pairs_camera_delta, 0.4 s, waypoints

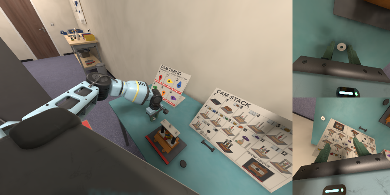R 503 124 282, 0 76 65, -95 -19 23, 70. L 56 152 715, 1 76 65, -80 40 -46, 39. Base. Camera 597, 0 -76 -65

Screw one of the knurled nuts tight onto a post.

R: position x=+0 y=+0 z=+0 | L: position x=+0 y=+1 z=+1 grip=-17 | base forward=+0 left=+0 turn_left=+0.0
